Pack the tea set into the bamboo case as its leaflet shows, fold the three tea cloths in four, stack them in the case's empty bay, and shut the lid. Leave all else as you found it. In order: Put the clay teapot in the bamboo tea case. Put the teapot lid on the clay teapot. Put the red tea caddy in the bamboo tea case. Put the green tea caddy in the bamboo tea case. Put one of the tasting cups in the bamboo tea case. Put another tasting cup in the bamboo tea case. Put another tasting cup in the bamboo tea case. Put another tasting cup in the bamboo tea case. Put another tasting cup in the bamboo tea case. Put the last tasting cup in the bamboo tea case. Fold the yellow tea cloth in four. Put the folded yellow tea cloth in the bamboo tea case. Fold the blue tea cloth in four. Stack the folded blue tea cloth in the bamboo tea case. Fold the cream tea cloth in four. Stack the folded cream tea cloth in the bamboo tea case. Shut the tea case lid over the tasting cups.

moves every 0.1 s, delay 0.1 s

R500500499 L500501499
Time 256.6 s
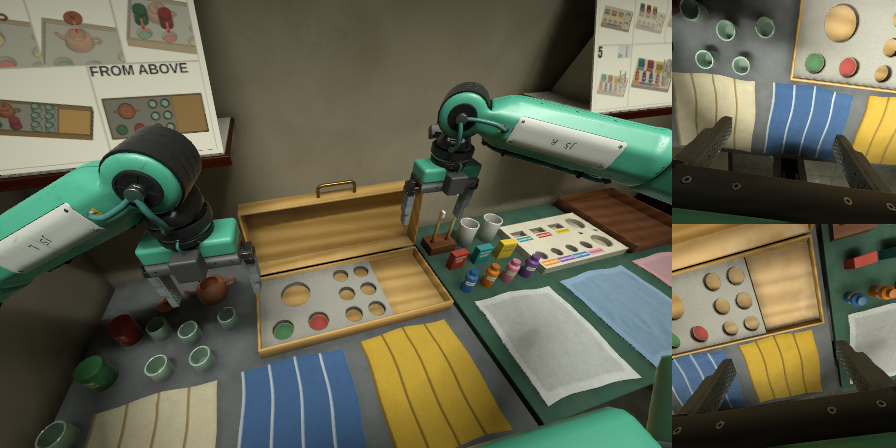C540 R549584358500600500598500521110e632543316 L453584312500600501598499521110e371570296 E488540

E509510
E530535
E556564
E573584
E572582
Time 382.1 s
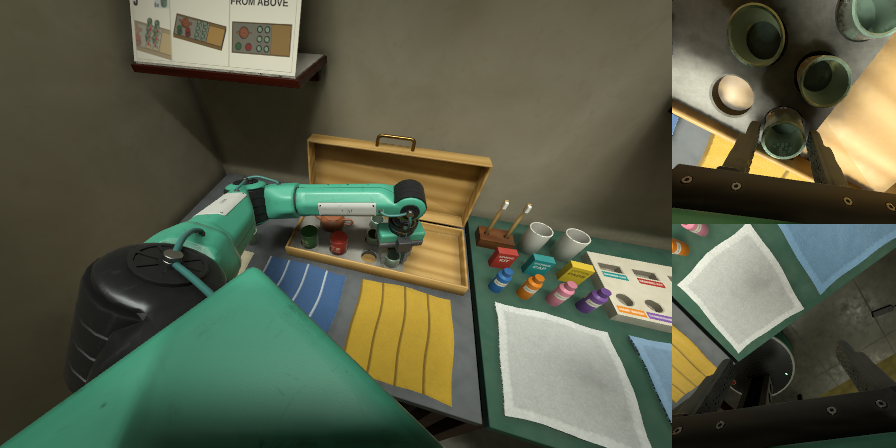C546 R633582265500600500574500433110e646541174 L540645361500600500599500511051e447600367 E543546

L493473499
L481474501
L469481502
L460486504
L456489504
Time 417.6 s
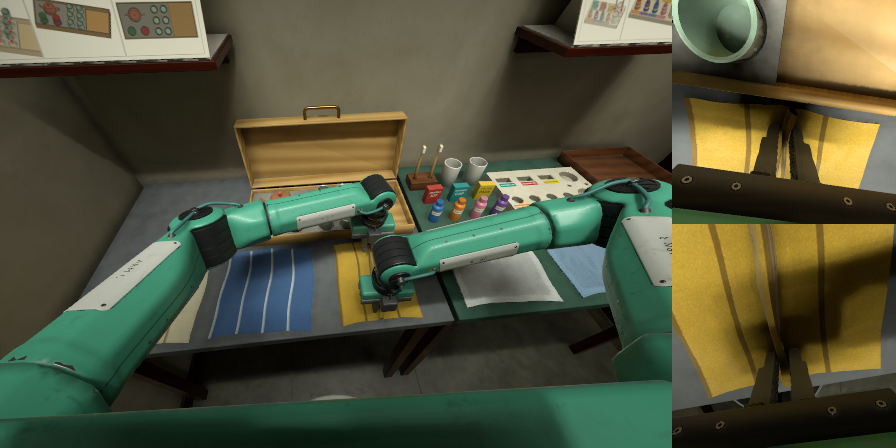C549 R526653317500600500600500509013e615573323 L523653364500600500600500509013e438594326 E497549

L500502500
R500503499501500500496 L500502500500500500496
hold
hold
hold
R500503499500500499497 L499502499500500500497
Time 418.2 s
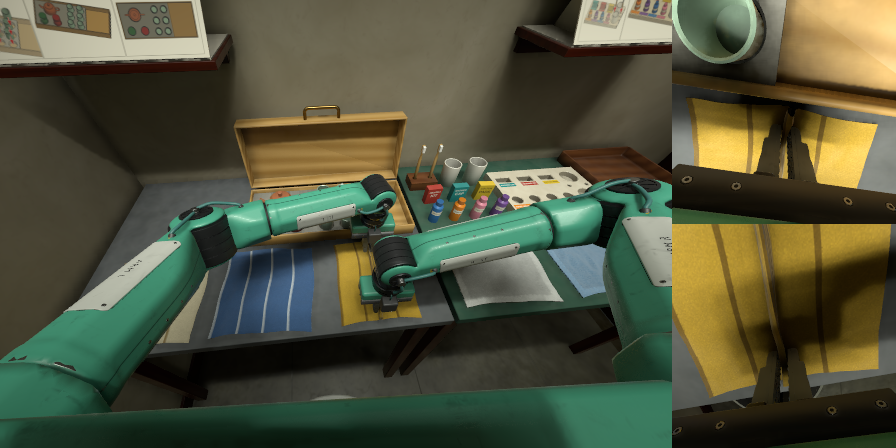C549 R526653317499600500600500509009e615573323 L523653364500600500600500509009e438593326 E497549

hold
R500503499500500500497 L499502499500500500497
hold
hold
L500502500500500500504
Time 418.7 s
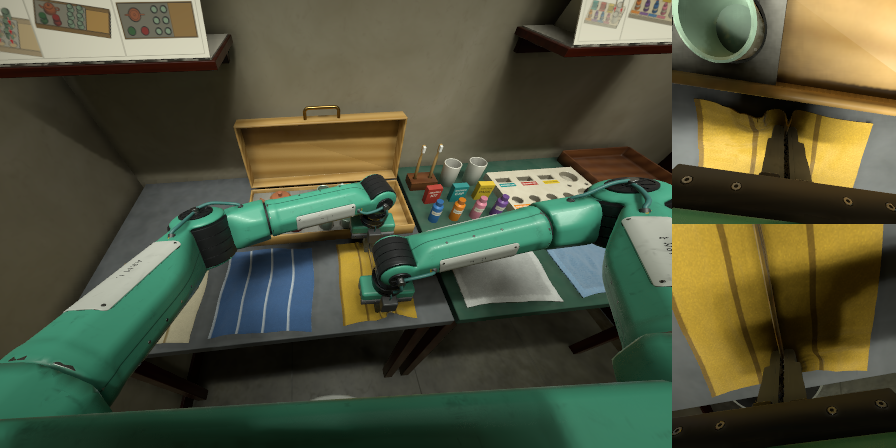C549 R526653317500600500600500508002e615573323 L523653364500600500600500509002e438593326 E497549

hold
R500503499500500500504
hold
hold
hold
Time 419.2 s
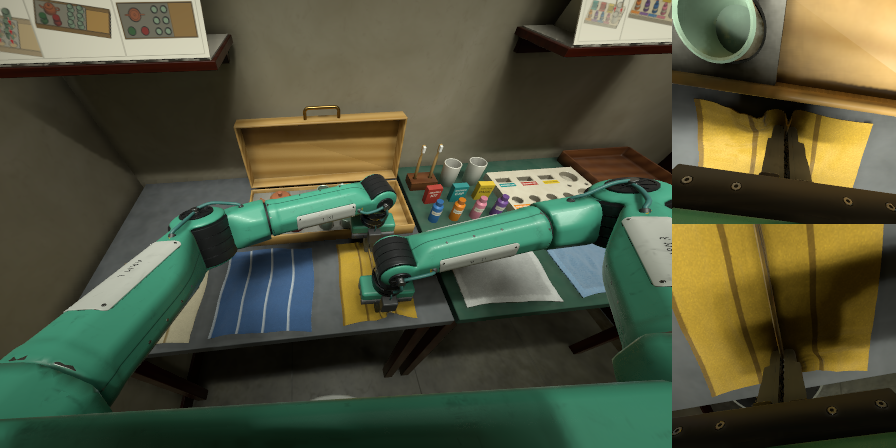C549 R526653318500600500600500508002e615573323 L523653364500600500600500509002e438593326 E497549

hold
R499498499 L499497499
R498492499 L498492499
R497485499 L497484500e497496501
R497479498 L497479500
R496476498 L496476499
R494476499 L494476499
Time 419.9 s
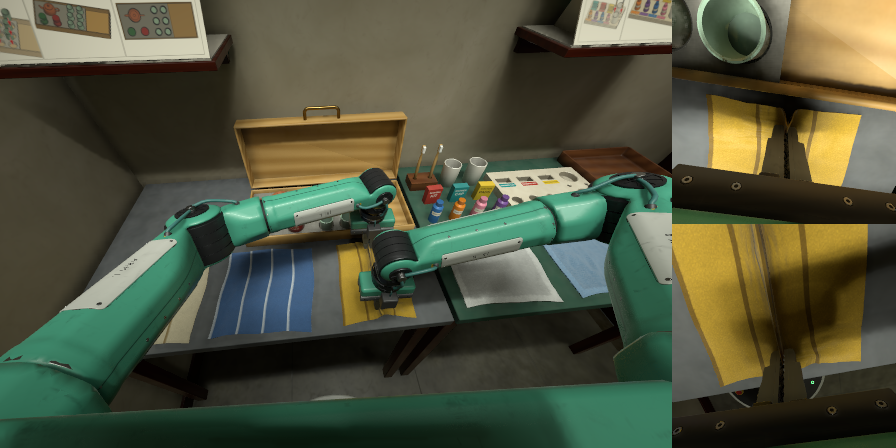C549 R525648317500600500600500509002e615571323 L522647364500600500600500509002e437592326 E497549

R492477499 L492477499
R491478499 L491477499
R490478498 L491478499
R490478498 L490478499
R490477498 L490478499
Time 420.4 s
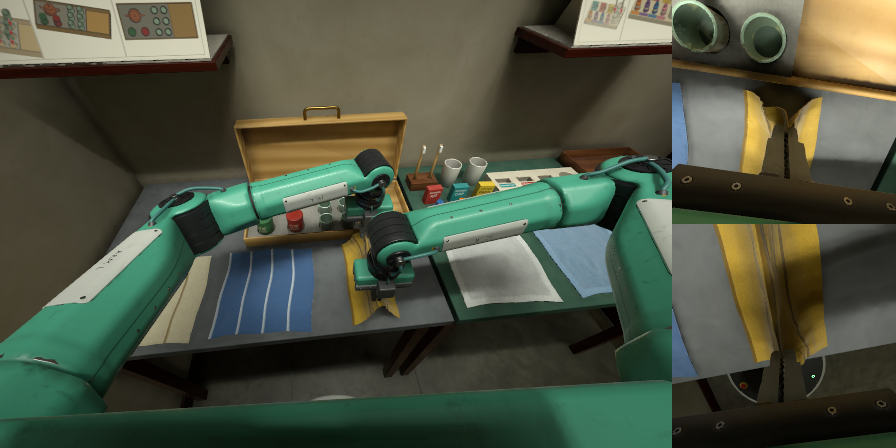C549 R522637317500600500600500508002e613565326 L519636364500600500600500509002e432586328 E497549

R491478499e490483506 L490478499
R492483499e492485505 L493482499
R495488499e494491503 L495488499
R497493499e498497500 L497493500
hold
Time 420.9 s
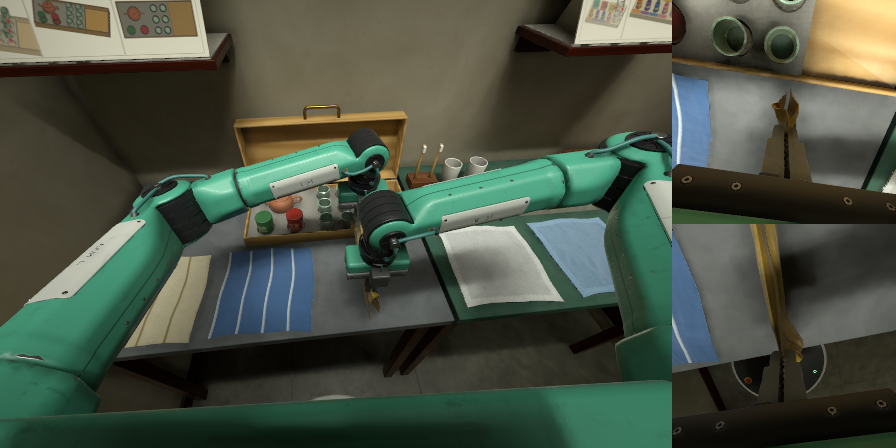C549 R518625317500600500600500509002e609557328 L514624364500600500600500509002e428581330 E497549

L500499500500500500500
hold
hold
hold
hold
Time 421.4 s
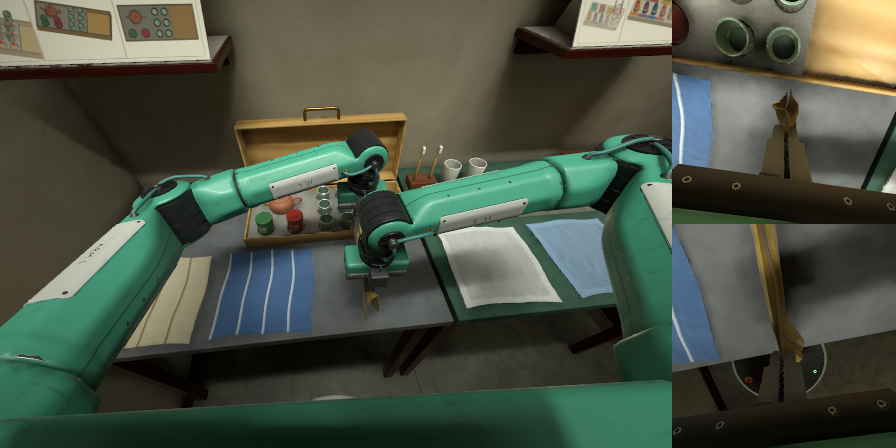C549 R517626317500600500600500509002e609559328 L514625364500600500600500509002e428581329 E497549

hold
hold
hold
hold
hold
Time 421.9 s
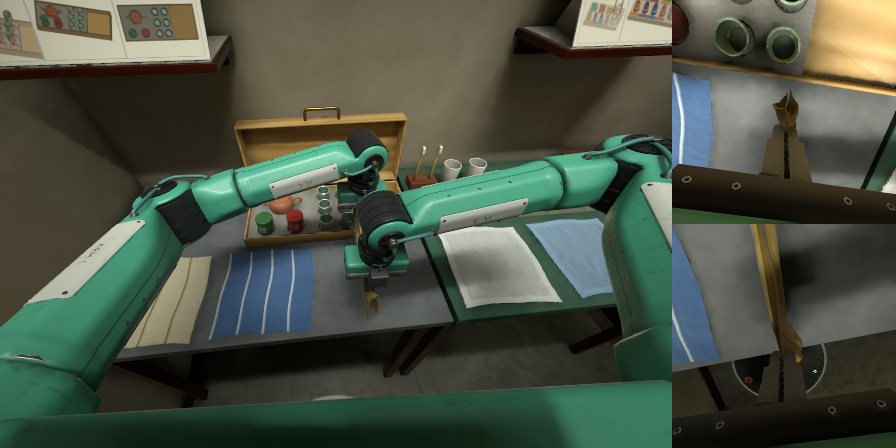C549 R517625317500600500600500509002e609559328 L514625364500600500600500509002e428581329 E497549

hold
hold
hold
hold
hold
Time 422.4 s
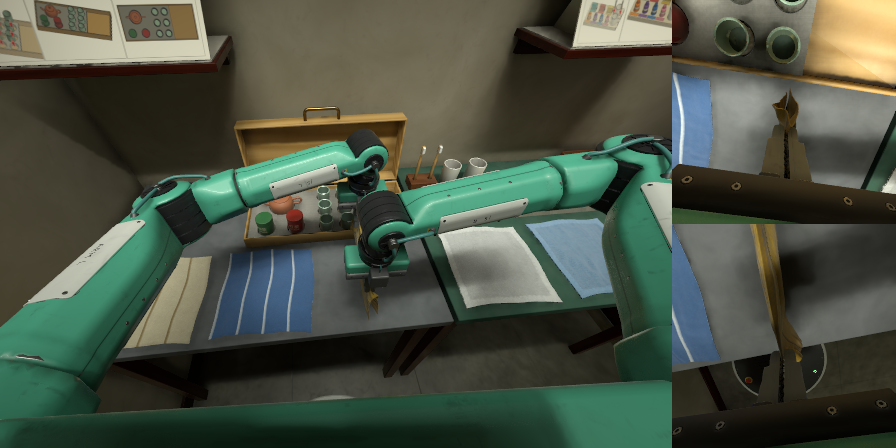C549 R517626317500600500600500509002e609559328 L514625364500600500600500509002e428581330 E497549

R502504499 L502503499
R505507499500500501500 L504507499500500501500
R508511499499500502500 L508511500500500502500
R511513499499500503500 L511513500500500503500e516506500
R512515500500500503500 L513514500500500503500
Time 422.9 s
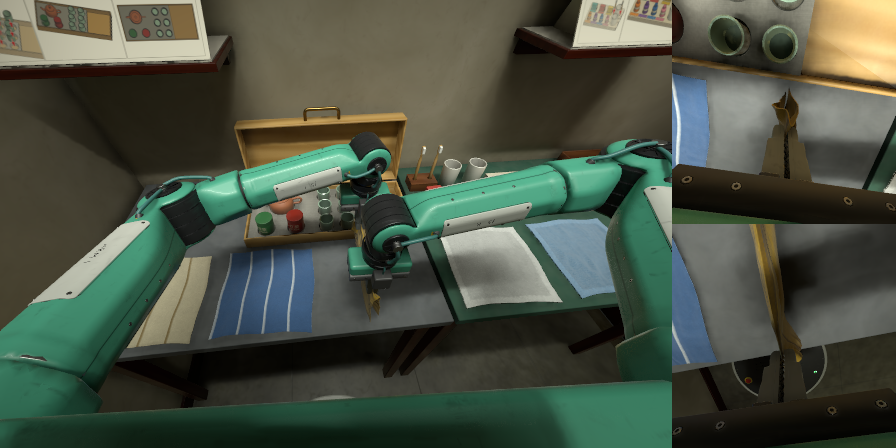C549 R519628317499600500600501509002e611560327 L516627364499600500600501509002e431582330 E497549

R513515499500500503500 L513515500500500503500
R513514499500500503500 L513514500501500503500
R514514499500500503500 L513514500501500503500
R514514499500500503500 L513513500
R513514499 L513513500500500502500
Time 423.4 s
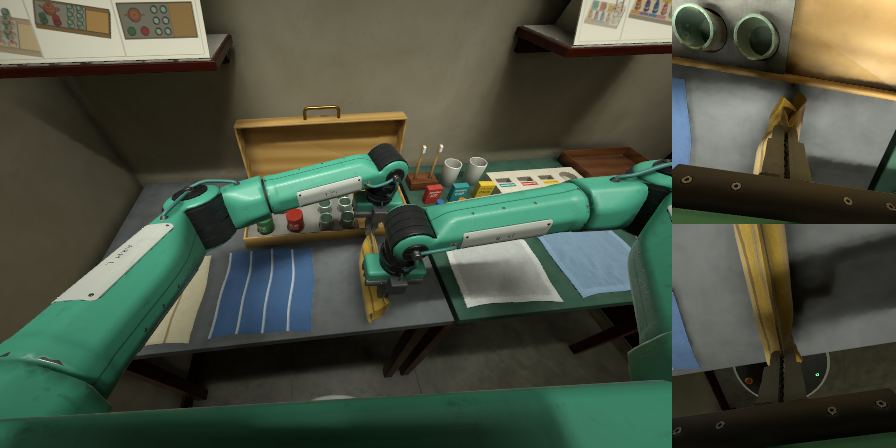C549 R526634317493600500599507509002e621564320 L523634364493600500599507509002e440584329 E497549

R513514500500500502500 L513514500500500503500
R514514499499500503500 L514514500500500503500
R515513499499500503500 L514513500500500503500
R514512500500500503500 L514512500500500503500
R514512499500500503500e516499484 L514511500501500503500
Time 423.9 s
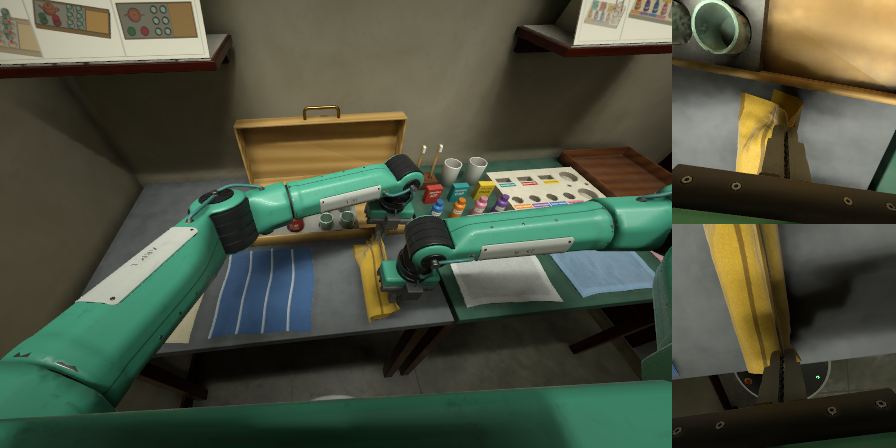C549 R532641318489599499599511509002e630568312 L529640364489599499599511509002e451585328 E497549

R515512499500500503500e516499483 L515511500501500503500
R516511500500500503500 L515511501500500503500
R516512499500500503500 L515511501500500503500
R515511499500500503500 L515511500
R514511499500500503500 L514510500501501502500
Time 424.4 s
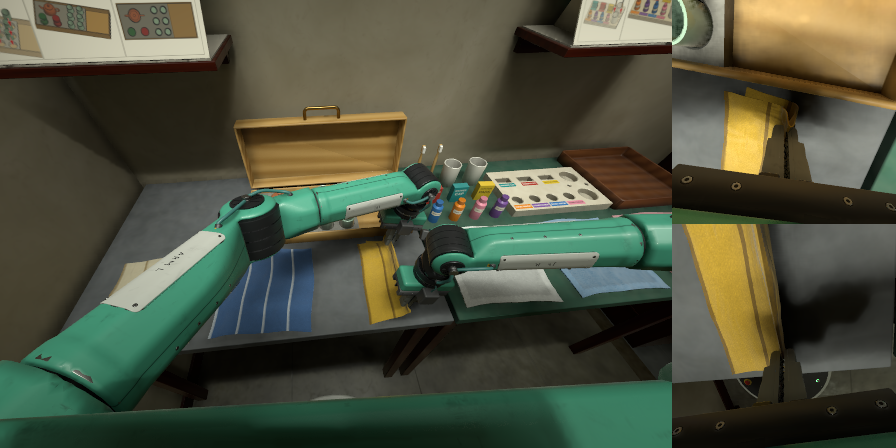C549 R541647318483598499598517508002e639568303 L538647365482598498598518509002e464585325 E497549

R511509499 L511508501501500502500
R508506499499500501500 L508505500500500502500
R504503499 L504503500
hold
R499501498500500500500
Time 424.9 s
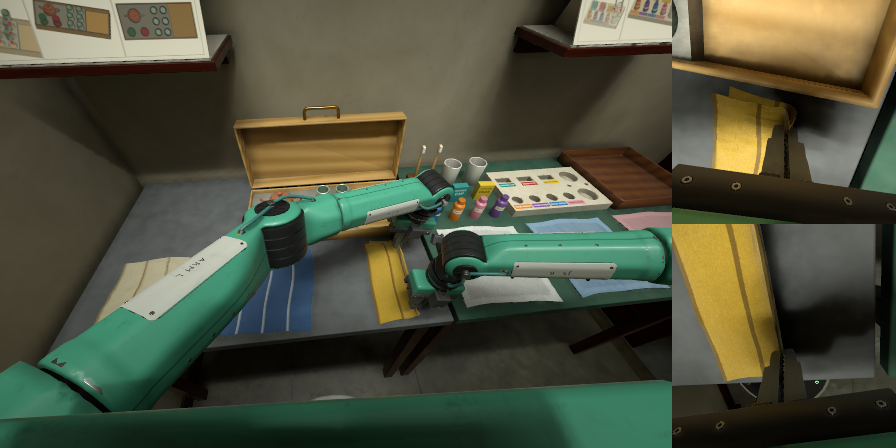C549 R547651319479598498597521508002e643569297 L543650365479598498597521508002e474585322 E497549

hold
hold
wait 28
R501500499500500499500 L501501500501500499500
R503501499500500497500 L503501500501500497500
R507502499500500494500 L507502500501500494500
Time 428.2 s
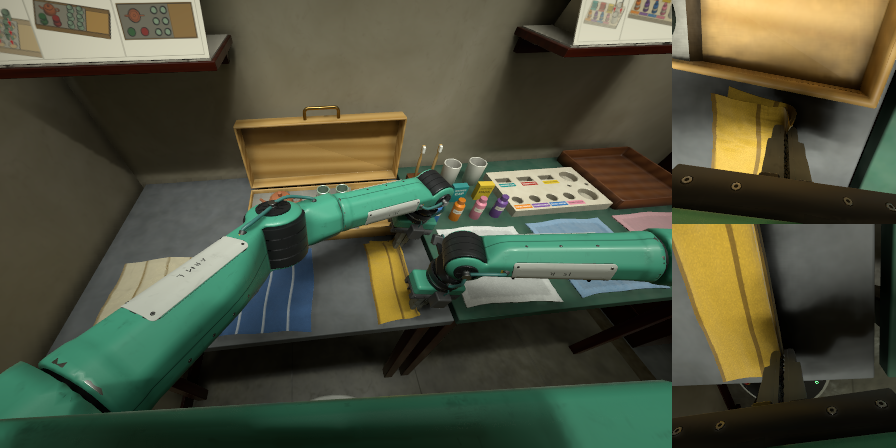C549 R547651319480598498598520508002e643569296 L544651365480598498598520508002e474585322 E497549

R510503499501500492500 L510502500501500492500
R511503499501500491500 L512503500501500491500
R511503499501500492500 L511503500501500492500
R509502499500500493500 L509503500501500493500
R506502499500500495500 L506502500501500495500
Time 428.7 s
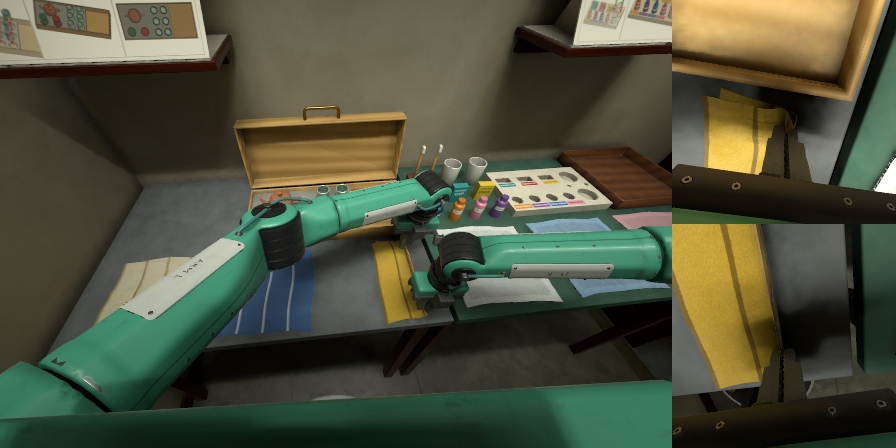C549 R552652319492600500599508509002e642569298 L549652366492600499599508508002e472587322 E497549

R502501499500500497500 L502501500
L500501500500500499500
hold
hold
R499500499500500500510 L499500500500500500510
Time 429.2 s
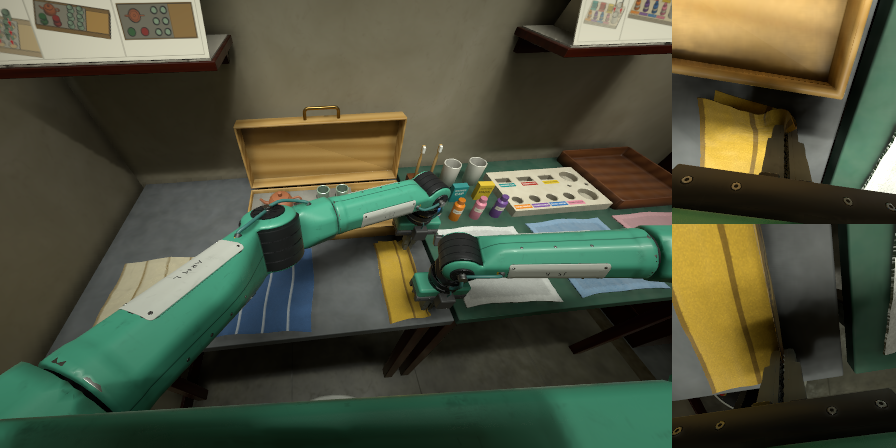C549 R554653319496600500600504509002e642568299 L551652366496600500600504508002e472588322 E497549

R499500499500500500507 L499499500500500500507
hold
hold
R499499500500500499518 L499500499500500499518
hold
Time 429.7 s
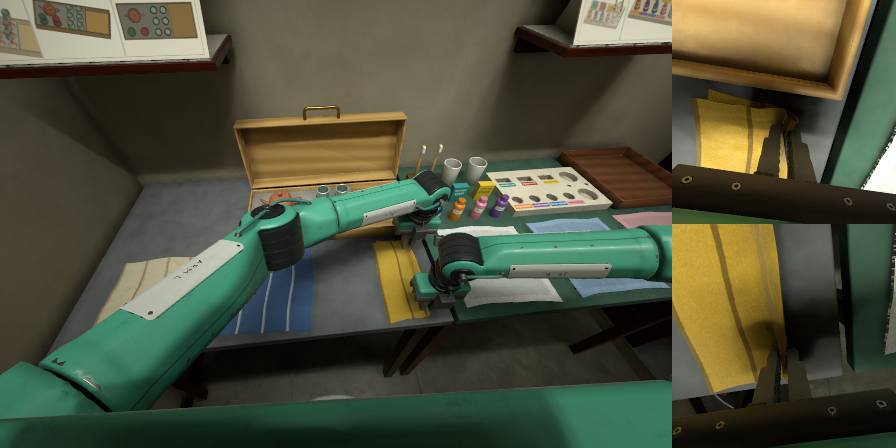C549 R554653319496600500600504509009e642568299 L551652366496600499600504508009e472587322 E497549

R499498499500500500514 L499498499500500500516
R499494499 L499494498
R500490499 L500489498
R500485499 L500485499
R501481499500500500504 L500481499500500500504
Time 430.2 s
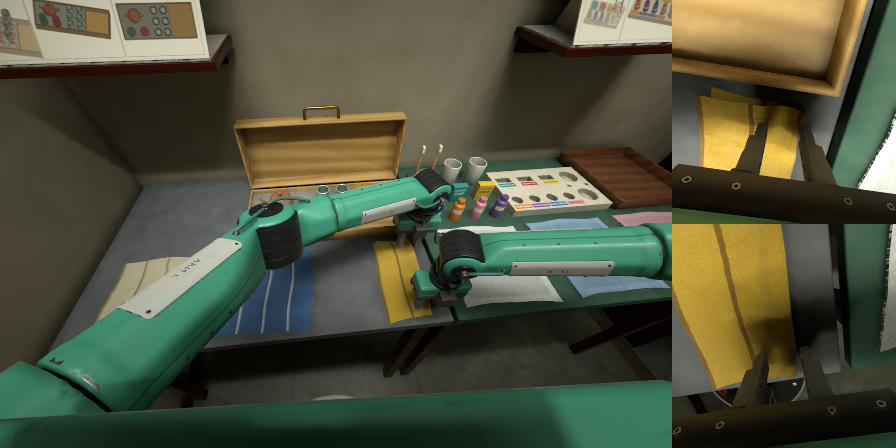C549 R554650319496600500600504509035e642567298 L551649366496600499600504508035e471586322 E497549

R500478498500500499500 L496479497e491495504
R499479496500500499507e500487501 L490479495501500499507
R496480494500500498500e500489503 L481481493500500498500
R495481493500500498504e498491504 L477482491500500497504
R496485493500500498500 L479486491
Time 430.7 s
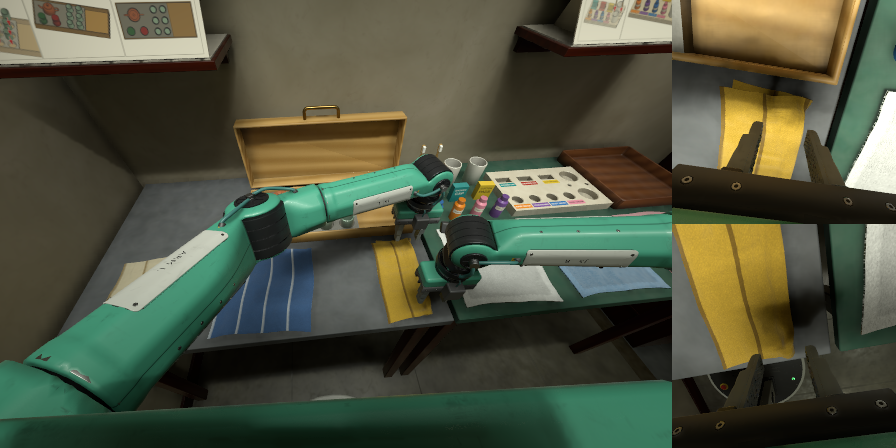C549 R555640318497600500600503509046e643562298 L549640365497600500600503508046e464584325 E497549

R497489494500500498500 L484490493500500499500
L492494496
hold
hold
hold
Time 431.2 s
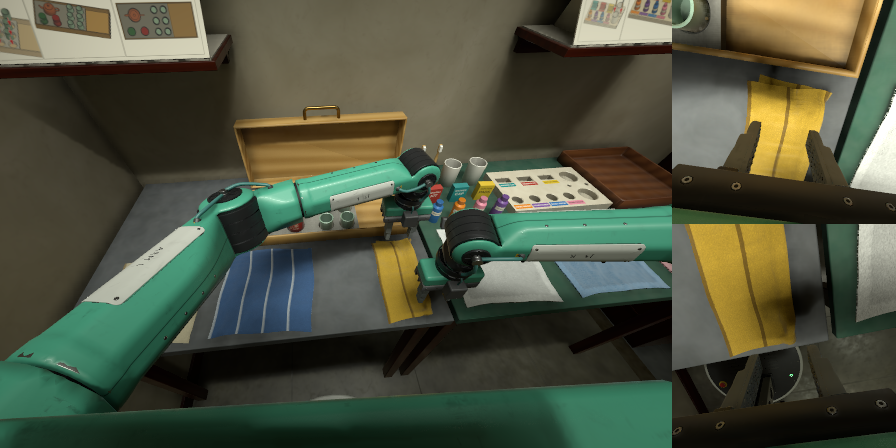C549 R553634316500600500600500509050e643560299 L541634362500600500600500508050e455584328 E497549

R499500499
hold
hold
R498500499
hold
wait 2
